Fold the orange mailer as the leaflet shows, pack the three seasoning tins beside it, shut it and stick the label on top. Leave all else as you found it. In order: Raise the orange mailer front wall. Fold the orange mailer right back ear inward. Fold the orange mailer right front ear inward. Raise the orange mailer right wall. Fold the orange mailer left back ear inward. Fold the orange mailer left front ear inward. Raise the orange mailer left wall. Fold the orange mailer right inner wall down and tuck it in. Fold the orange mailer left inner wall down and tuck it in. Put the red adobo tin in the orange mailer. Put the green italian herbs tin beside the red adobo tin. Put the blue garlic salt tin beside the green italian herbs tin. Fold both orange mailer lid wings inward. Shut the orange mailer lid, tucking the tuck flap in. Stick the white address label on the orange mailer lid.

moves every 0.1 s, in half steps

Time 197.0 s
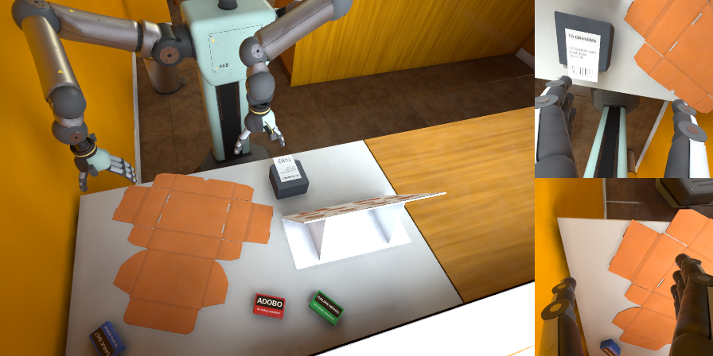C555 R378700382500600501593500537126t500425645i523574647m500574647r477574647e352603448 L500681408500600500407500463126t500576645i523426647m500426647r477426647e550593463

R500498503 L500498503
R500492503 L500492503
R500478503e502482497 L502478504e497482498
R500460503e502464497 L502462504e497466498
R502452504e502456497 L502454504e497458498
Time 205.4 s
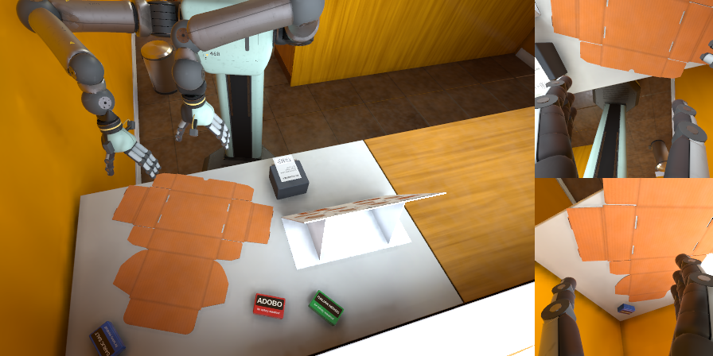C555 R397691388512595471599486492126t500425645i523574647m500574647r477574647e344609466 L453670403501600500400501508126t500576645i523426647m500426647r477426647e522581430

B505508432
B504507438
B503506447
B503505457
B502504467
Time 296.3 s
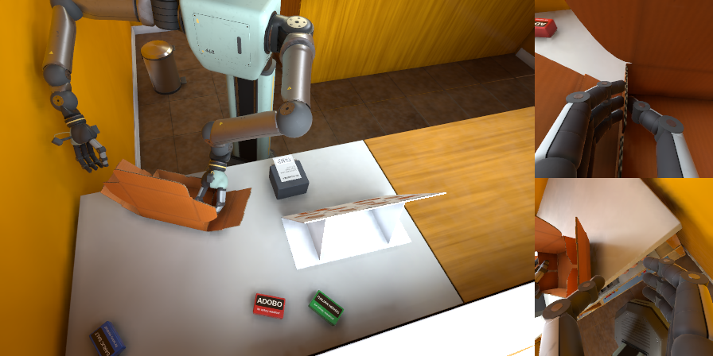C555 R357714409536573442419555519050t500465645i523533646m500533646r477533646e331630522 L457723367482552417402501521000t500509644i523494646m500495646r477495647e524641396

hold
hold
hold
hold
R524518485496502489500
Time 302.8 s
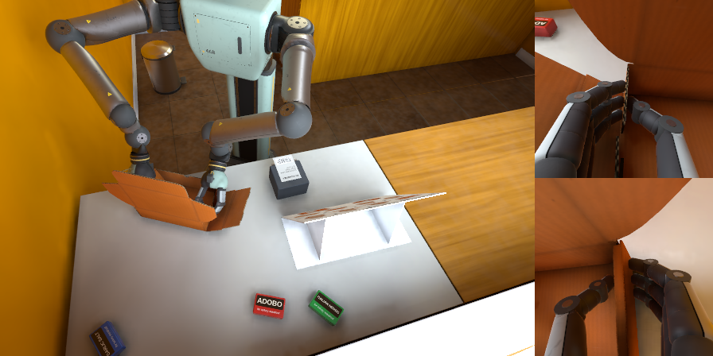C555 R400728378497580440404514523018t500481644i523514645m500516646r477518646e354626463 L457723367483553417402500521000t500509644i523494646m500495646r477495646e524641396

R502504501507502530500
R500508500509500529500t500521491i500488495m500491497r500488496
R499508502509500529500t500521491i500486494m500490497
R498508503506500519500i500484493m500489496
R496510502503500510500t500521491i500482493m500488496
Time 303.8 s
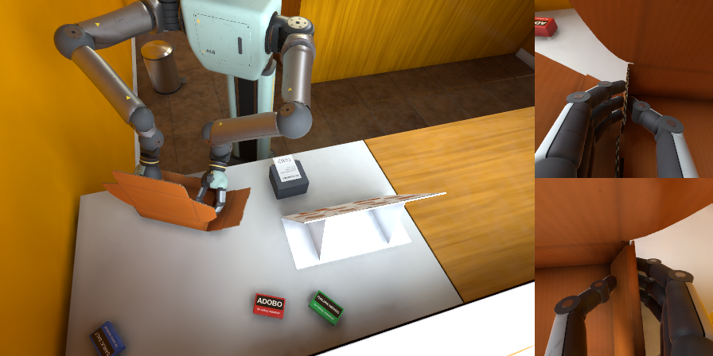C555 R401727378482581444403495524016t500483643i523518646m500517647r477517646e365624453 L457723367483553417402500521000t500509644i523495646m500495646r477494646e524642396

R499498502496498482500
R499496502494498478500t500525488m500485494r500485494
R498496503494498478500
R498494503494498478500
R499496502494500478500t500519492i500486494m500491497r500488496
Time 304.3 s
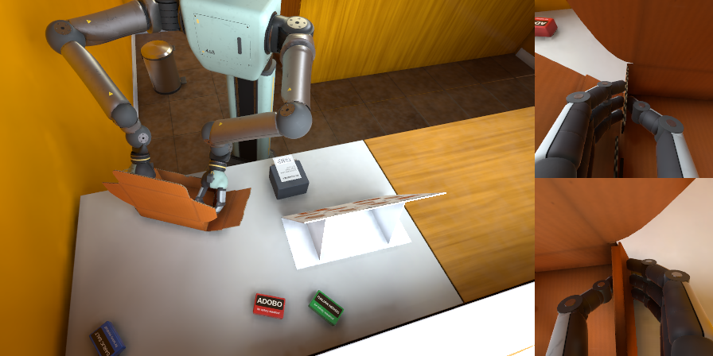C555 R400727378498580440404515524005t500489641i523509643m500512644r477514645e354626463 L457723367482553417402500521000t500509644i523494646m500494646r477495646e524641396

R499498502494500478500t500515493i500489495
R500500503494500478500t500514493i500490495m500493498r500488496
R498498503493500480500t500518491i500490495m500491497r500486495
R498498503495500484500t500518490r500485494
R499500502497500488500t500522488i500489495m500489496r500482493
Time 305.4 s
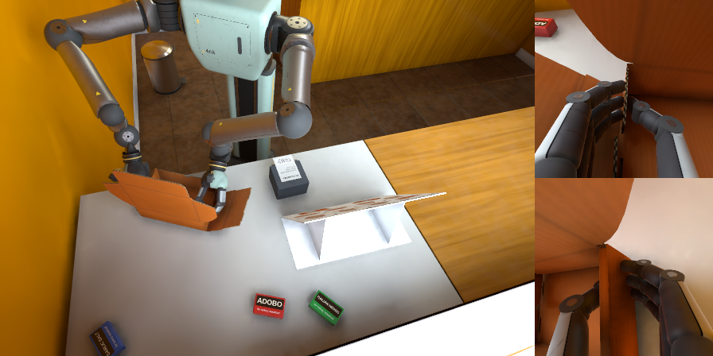C555 R399727378514576437409535522005t500487643i523505642m500510645r477514645e346631473 L457723367482553417402500521000t500509644i523494646m500495646r477495646e524641396

R506498499501502506500t500524486i500492496m500491497r500482493e512492484
R506498499502502514500
R507500500505502521500
R507502500505502526500
R507502500509500529500
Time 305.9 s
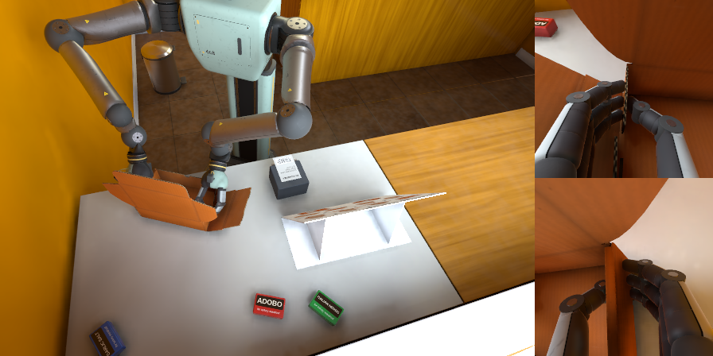C555 R399727378501579439405519523004t500488643i523507643m500510645r477513645e352627465 L457723367483553417402501521000t500509644i523494646m500494646r477495646e524642396

R507502500509500529500
R507504500509500529500t500522488i500487494m500490496r500486494
R506506502509500529500
R506506502508500526500
R506506502505500516500t500521489i500483492
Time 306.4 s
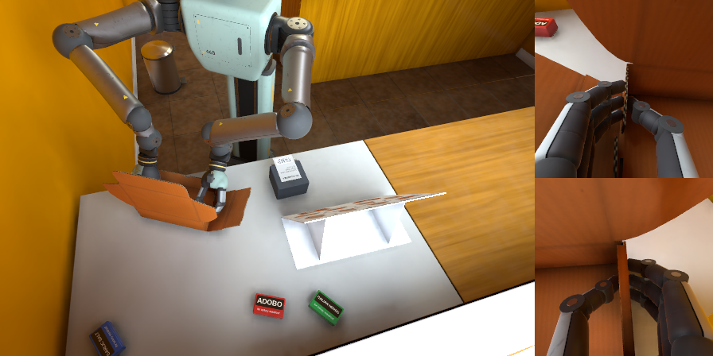C555 R400727378480580444403493524003t500489642i523511644m500511645r477510645e364624453 L457723367483553417402501521000t500509644i523494646m500495646r477495646e524642396

hold
R502506504
hold
Rt500519490i500481491m500488495r500489495
R502508504493498492500
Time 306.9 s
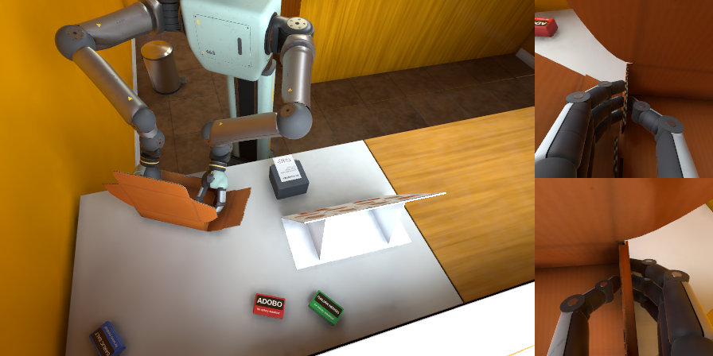C555 R400727377478580443403491524003t500490642i523511644m500511646r477510645e366624452 L458723367483553417402501521000t500509644i523494646m500494646r477495646e524642396

R501508506484498485500
R500510507483498490500
R502514507485498496500
R504516505486498502500
R502518507488498503500e491526506
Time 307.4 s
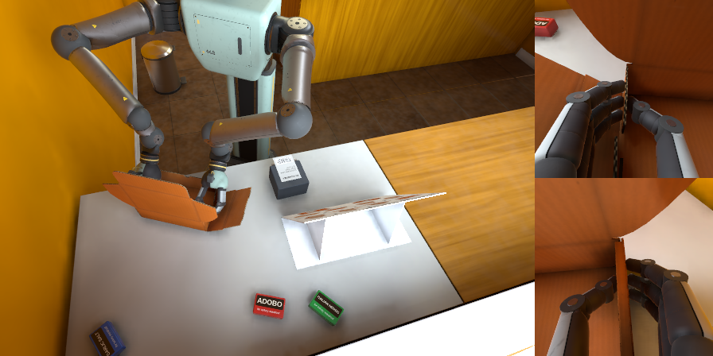C555 R400728378483571432403500524003t500489642i523510644m500511645r477511644e359627457 L458723367483553417402501521000t500509644i523494646m500494646r477495646e524642396

R502518507e492524504
Rt500522487i500489496m500488495
hold
hold
R502516504503498500500 L502502501t500486493i500507497m500508497r500510496
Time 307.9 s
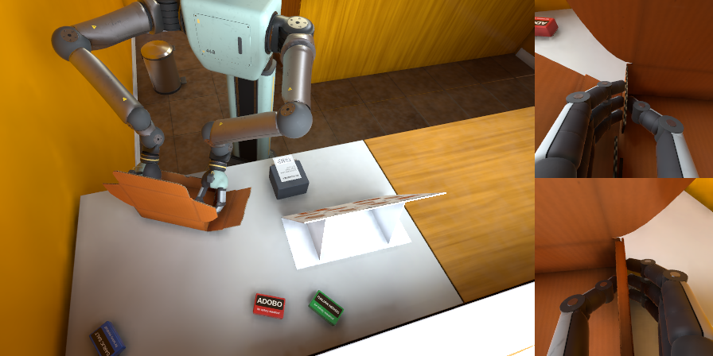C555 R400728378483571432403500524003t500490642i523511645m500511645r477511644e358629458 L458723367483553417402500520000t500509644i523494646m500494646r477495646e524642396

R502512504508498499500 Lt500499500i500501500m500501500r500501500
R502510504511500498500 L502498501t500501500i500499500m500499500r500499500
R502506504514500498500 L502492501
R502504504515500496500 L501474508t500500499i500499499m500499499r500499499e486490499
R502504504514498495500 L499454519496502502500t500500499e436426502
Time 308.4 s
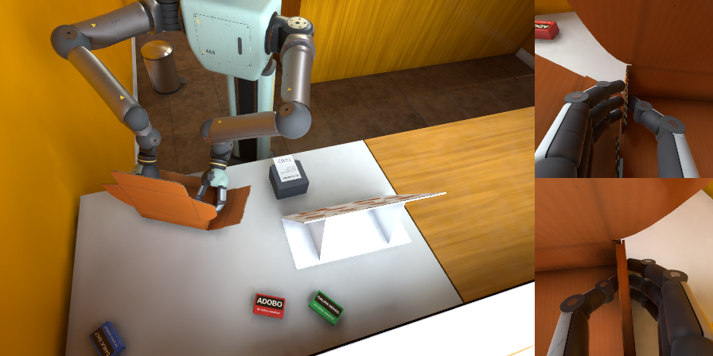C555 R400728377485579440403500524003t500490642i523511645m500511646r477511645e359627457 L458720368482552416402500521001t500512644i523492646m500492646r477492646e523641396

R501502506510498497500 L503438520498502503500t500504500i500495500m500495500r500495500e421378509
L514432515502500501500t500510500i500491501m500488500r500488500e463394510
R499504504m500488494r500485493 L530438510513500502500t500513500i500488501m500486500r500486500e559418501
L548444503528502509500t500513500i500487500m500487500r500487500
L558446498538506513500t500513500i500487500m500488500r500488500
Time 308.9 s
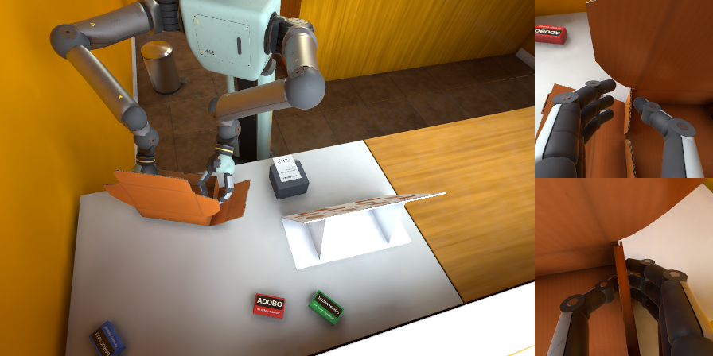C555 R400728378486580442403500523003t500490642i523510644m500511645r477512646e360626457 L465704371478562424403493522029t500524644i523479646m500478646r477478646e528616398

L561450498541508515500t500513500i500487500m500489500r500488500
L560454500543510517500i500490500m500491500r500491500
L567470500540510517500t500505500i500494500
L577490500535510521500
R500504503503500500500 L583518499526508522500
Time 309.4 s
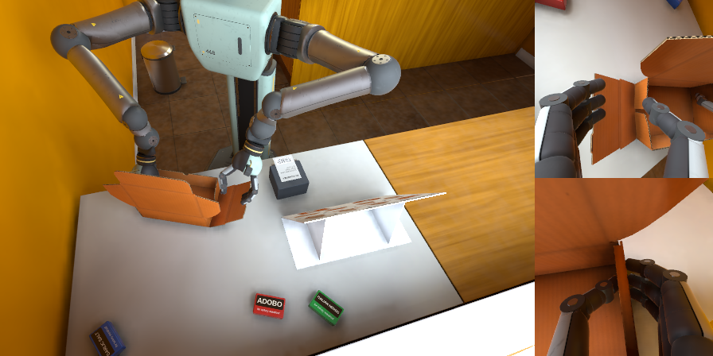C555 R400728378486580442403500524003t500490642i523510644m500511645r477512646e360626457 L483698371462578451408469523049t500534645i523467646m500467646r477468646e578615413

L584540500516506522500
L588552503513504522500
L586554504513504522500
L586554504512504521500
R499504504 L579550504511502518500
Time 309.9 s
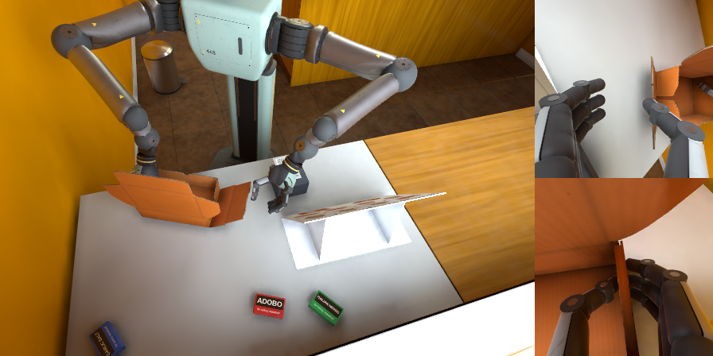C555 R400728378486581442403500524003t500490642i523510644m500511645r477512646e360626457 L506712371445574462417449521049t500534645i523467646m500467646r477467646e604632437

Rt500521488i500490497r500484492 L550532502509502512500
L516510502
L500500503500500500500
L498498503
L494500501499498502500
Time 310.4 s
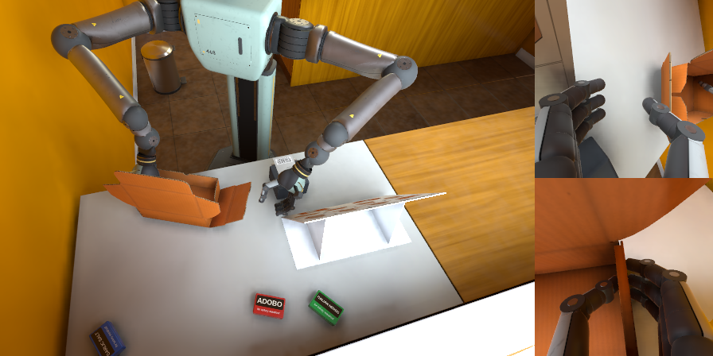C555 R400728378486581442403500524003t500490642i523510645m500511645r477512646e360626457 L510715372442573464419445520049t500534645i523467646m500467646r477467646e607634442

L473518493501494508500
L451534486502490514500
L448532486501490516500
L460520490500490513500
L472508497500494510500
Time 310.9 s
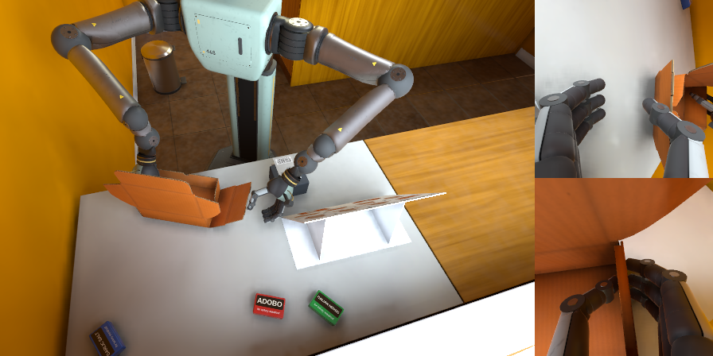C555 R400728378486581443403500524003t500490642i523510645m500511645r477512645e360626457 L499721368437567461424436513049t500534645i523467646m500467646r477467646e601635433

L476496499500498507500
L469478505501500508500
Rm500488495r500483491 L457462508503500512500
L444456511504502515500
L438460516505502516500
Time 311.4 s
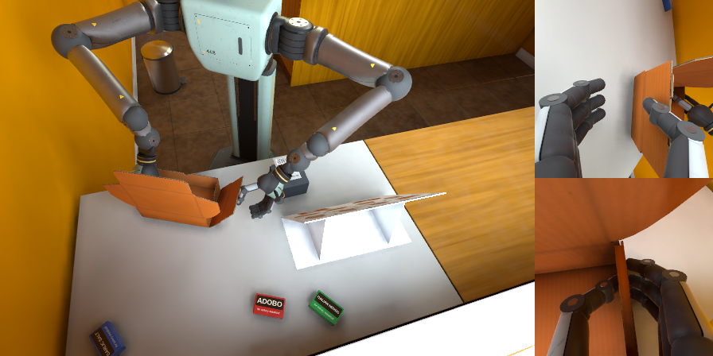C555 R400728378486581442403500524003t500490642i523510645m500511645r477512645e360626457 L488714370430561463432428511049t500534645i523467646m500467646r477467646e599635430

L433466520505502516500
L427472521505502516500
L426482522504504515500
L425488524503504512500
L430494520498498496500
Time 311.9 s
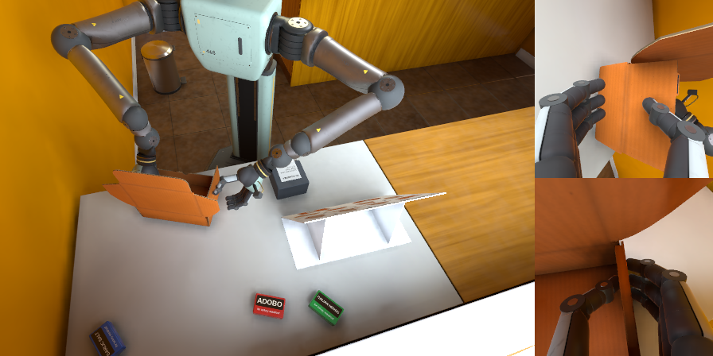C555 R400728378486581442403499524003t500490641i523510645m500511645r477512645e360626457 L469709375422553467441420509049t500534645i523467646m500467646r477467646e592636422

L435496514491494478500t500501501
L448498509488494469500e428472439
L462500504488496466500e421460442
L472502497489496464500e418458449
L479504495490496463500
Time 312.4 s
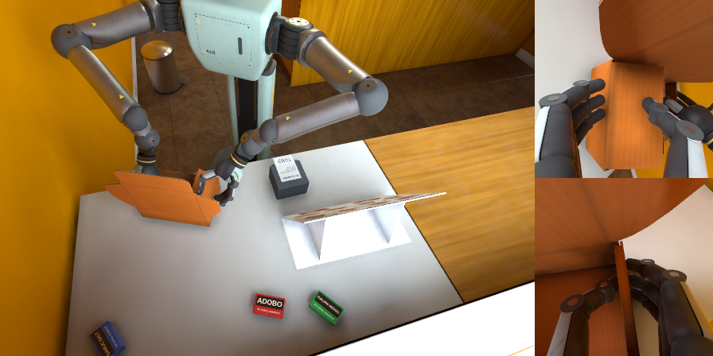C555 R400728378486581442403500523003t500490641i523510645m500511645r477512645e360626457 L458709376441569458421441514049t500534645i523467646m500467646r477467646e574629408

L482506494490496463500t500502500
L483506493489496462500t500502500
L486508489487496463500
L487510488487496463500
L487512488487496463500
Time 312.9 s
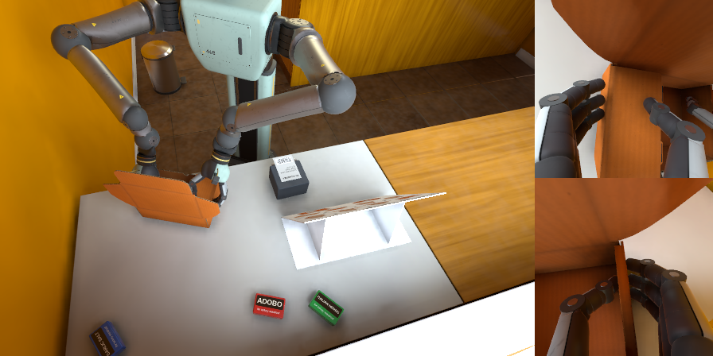C555 R400728378486581442403500524003t500490641i523510645m500511645r477512645e360626457 L455712373467579449406471516051t500536645i523467646m500467646r477466646e548620399

L490512487488496466500
L493508492491498478500
L500502497
Rt500520489i500489495m500489495r500482490 Lr500503500
Lt500499500
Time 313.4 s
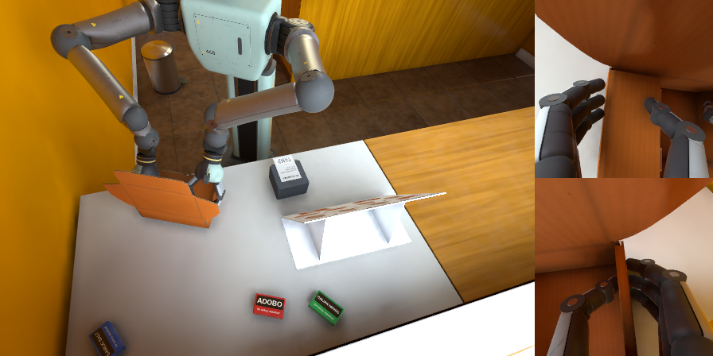C555 R400728378486580442403500524003t500490641i523510645m500511645r477512645e360626457 L454713372477580444403483517052t500537645i523467646m500467646r477466646e533618397

L501504498499498494500t500498500i500501500m500501500r500501500
L500516490497498480500t500494500i500505500m500505500r500499500
L497530483495500469500t500491500i500508500m500508500
L498542489495500474500t500489500i500505500m500505500
L502546497497500483500t500494499i500504500m500499500
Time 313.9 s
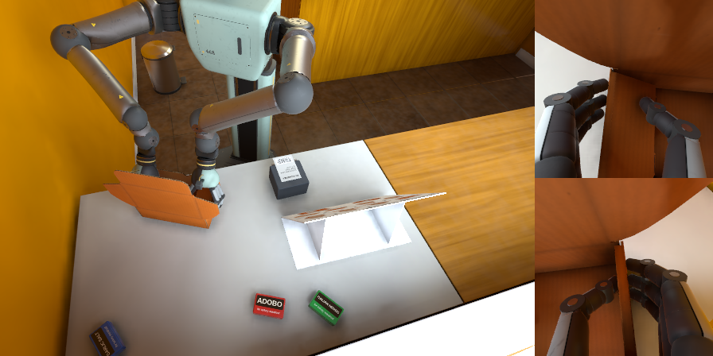C555 R400728378486580442403500524003t500490641i523510645m500511645r477512645e360626457 L454720369491581442401501517039t500529645i523472646m500472646r477465646e521619397

L504542501498500489500t500494499i500499500
L506536502497500490500t500496499i500504500m500503500r500503500
L507522500
L507510500t500496499m500504500r500504500
Lt500495499i500503499m500504499
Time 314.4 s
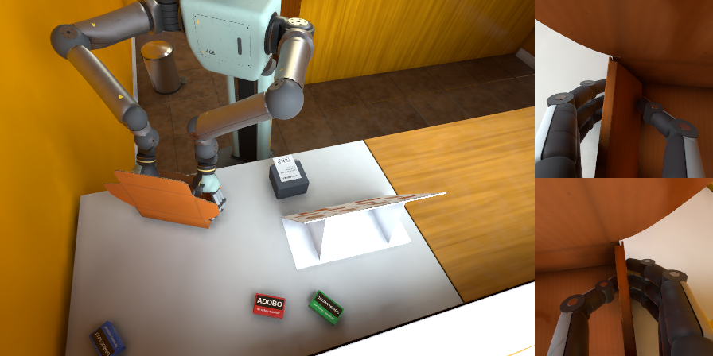C555 R400728378486580442403500524003t500490641i523510645m500511645r477512645e360626457 L455727369495581441402507517033t500525644i523475647m500474646r477468647e516624397

Lt500495499i500503499r500503499
Lt500495499m500503499r500503499
Lt500494499i500503500m500503500r500503500
Lt500493499i500504500r500503500
Lt500493498i500505499m500504500r500503500
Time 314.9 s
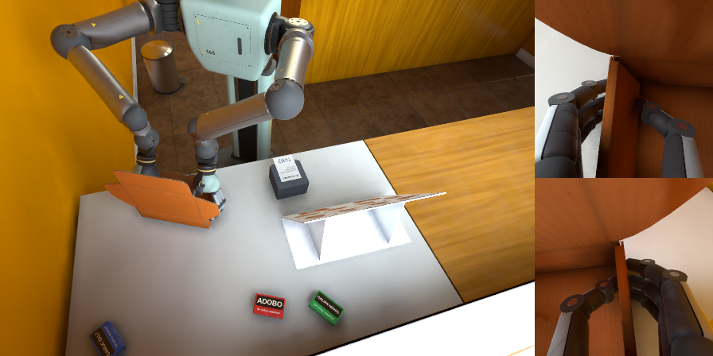C555 R400728378486581442403500524003t500490641i523510645m500511645r477512645e360626457 L455727369495581441402507517027t500522644i523477646m500477646r477473646e516624397

Lt500492498i500506499m500505500r500503500
L502498504t500492498i500507499m500506499r500504500
Lt500491498m500506499
Rm500490496r500482490 Lt500491497i500507498m500506498r500504499
Li500507498m500507498
Lt500495499i500506499m500505499r500501500
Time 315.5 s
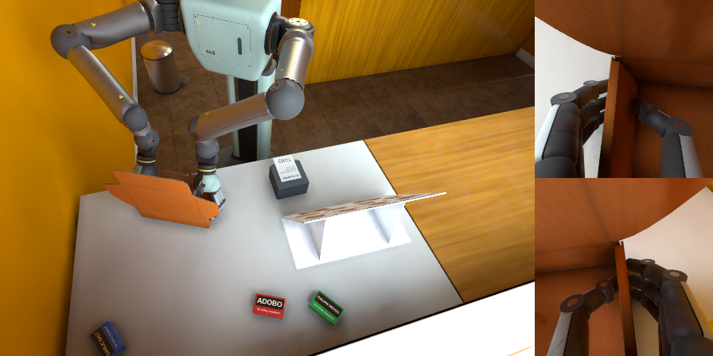C555 R400728378486581442403500524003t500490641i523510645m500511645r477512645e360626457 L455727369496581441402507517021t500518644i523479646m500479646r477478645e516624397

L502498501500500503500t500489496i500510497m500509497r500503499
L504496501502500507500t500488495i500511497r500504499e521494498
L508494499502500514500t500487495i500511497m500510497r500505499e538494496
L510494500503500520500t500486495i500511497m500510498
L510498500503502522500t500485494m500510497
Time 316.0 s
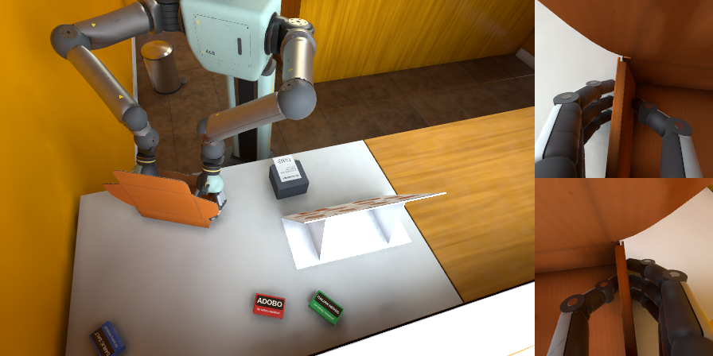C555 R400728378486581442403500524003t500490641i523510645m500511645r477512645e360626457 L456726369486581443401495516018t500518644i523482646m500482646r477480645e524623397

L511498498503502522500t500484493r500504499
L513498500505500524500t500482493m500510497r500505499
L513498500505500524500t500481492r500506498
L513500500503500522500i500507498
L513500500502500521500t500479490m500510497r500508498
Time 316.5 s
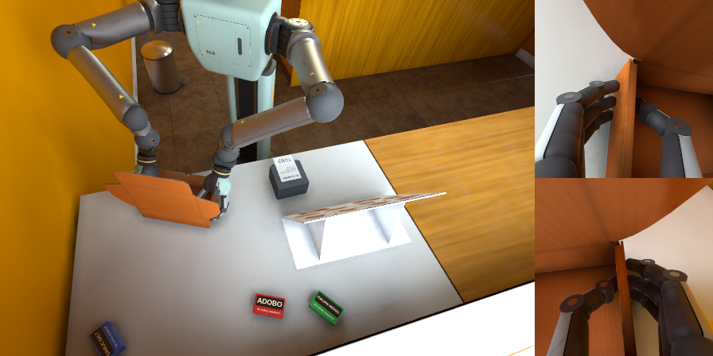C555 R401728378486581442403500523003t500490642i523510645m500511645r477511645e360626457 L458726369469578446405474516017t500518644i523486645m500483645r477480645e541626397

L511498498503500517500t500478490
L510498497502500511500t500477489m500510497
L506500499500498500500t500476489r500509498
L502500501496498485500t500475488m500510497r500510498
L499500502493498475500
